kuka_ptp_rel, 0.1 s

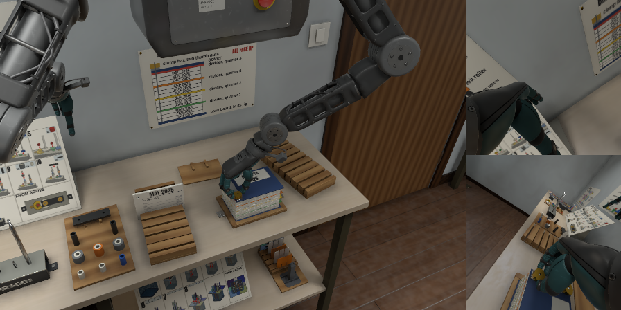R joints -27 40 -62 106 0 -24 -16, 9 -52 113, 1 -1 -100, 14 99 -1, 16, tips 13 30 124, 24 64 125, 6 60 124, -10 43 57. L joints -54 35 13 135 18 -45 22, 285 347 296, 0 0 -100, -100 0 0, 96, tips 15 12 123, 21 -106 124, 4 -106 125, -13 -107 122. Torso joints 680. Base. Camera -777 295 915, 73 -31 -61, -39 -92 0

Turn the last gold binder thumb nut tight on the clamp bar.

R: PTP_REL {A1 -0.08, A2 0.03, A3 -0.05, A4 -0.05, A5 -1.26, A6 -0.04, A7 1.55}
R: GRIP(1.0)
L: PTP_REL {A1 0.05, A2 -0.06, A3 -0.13, A4 -0.07, A5 -0.10, A6 0.05, A7 0.00}
